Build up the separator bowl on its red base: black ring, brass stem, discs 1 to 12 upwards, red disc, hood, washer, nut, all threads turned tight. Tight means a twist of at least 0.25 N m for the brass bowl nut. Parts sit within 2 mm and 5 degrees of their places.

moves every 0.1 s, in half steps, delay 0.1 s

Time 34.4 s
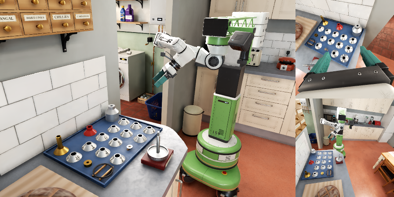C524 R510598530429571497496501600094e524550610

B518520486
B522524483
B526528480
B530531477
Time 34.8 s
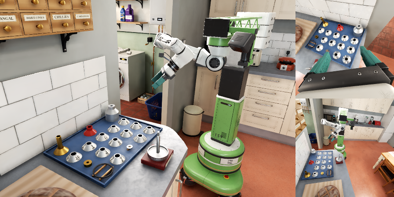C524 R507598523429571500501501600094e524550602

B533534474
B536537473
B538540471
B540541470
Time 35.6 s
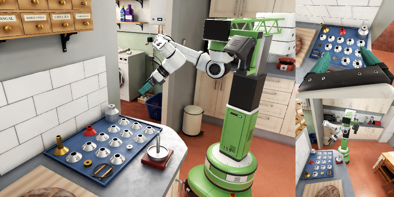C524 R492598505430571512518501598094e523550581

B538539471
B536537473
B533534475
B529531478
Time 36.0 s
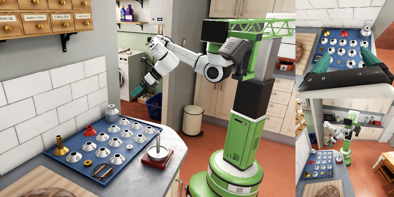C524 R483598496432571519527501596094e520550569

B526528480
B522523483
B518519487
B513514490
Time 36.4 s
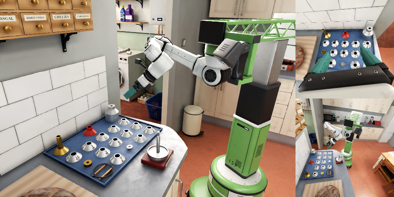C524 R477598491433571522532501595094e518550561

B508509493
hold
hold
hold
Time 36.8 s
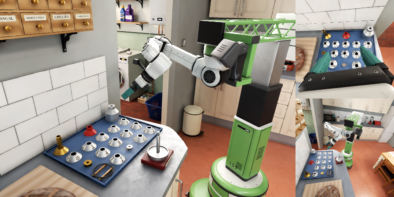C524 R475598490433571524534501594094e517550558

hold
R496506488500500500460e494484487
R488518474499500497460e485476472
R478540456499500494460e465496454
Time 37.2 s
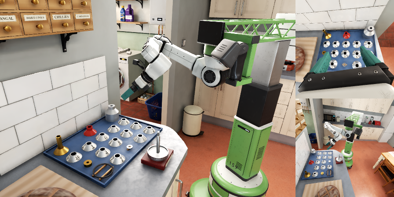C524 R475599488433571523534501594094e517549557

R471558441497500493500
R467568432497498493460
R466572429497498493468
R466572429497500493500
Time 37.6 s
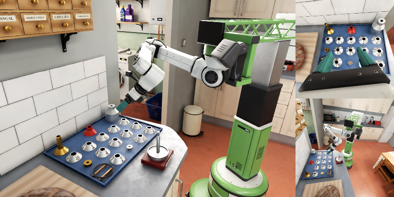C524 R467614474437575522533500594066e504555542

R466572429497500493500
R468570430497498493500
R468570430498498492500
R468570430497498493500
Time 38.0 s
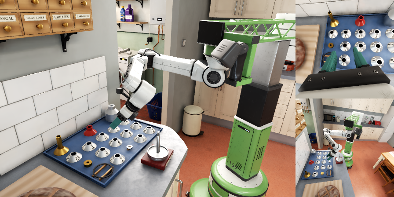C524 R460630458442579521533500594052e496567527

R468570430497498493500
R467570432497498493500
R467572432497500493500
R467570432497500493500
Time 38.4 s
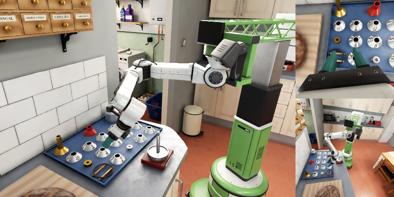C524 R454643445445582519532500595052e493575516

R469566436497498493500
R478558456
R490546478
R497524493
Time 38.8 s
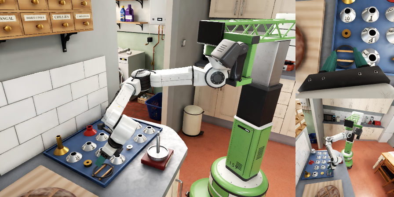C524 R448658434448584518532499595052e492586502

R500508500498500499500
R499498502
hold
hold
